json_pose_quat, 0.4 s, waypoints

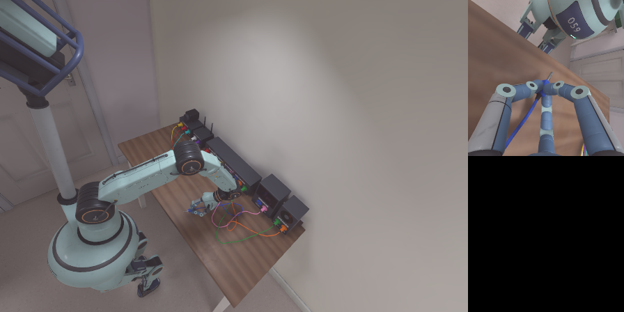R 323 -123 858, -67 39 -63, 18 91 37, 5, tips 0 -13 145, 3 2 140, -12 8 145. Base. Camera -31 -554 1889, 56 41 -72, 72 -67 18
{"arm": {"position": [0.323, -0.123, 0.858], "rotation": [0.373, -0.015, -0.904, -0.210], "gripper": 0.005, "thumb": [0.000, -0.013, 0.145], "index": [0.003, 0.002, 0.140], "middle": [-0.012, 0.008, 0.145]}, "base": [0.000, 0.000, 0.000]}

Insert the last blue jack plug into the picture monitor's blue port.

{"arm": {"position": [0.344, -0.147, 0.918], "rotation": [0.329, -0.211, -0.872, -0.296], "gripper": 0.000, "thumb": [0.000, 0.004, 0.135], "index": [-0.005, -0.003, 0.135], "middle": [0.009, -0.011, 0.127]}}
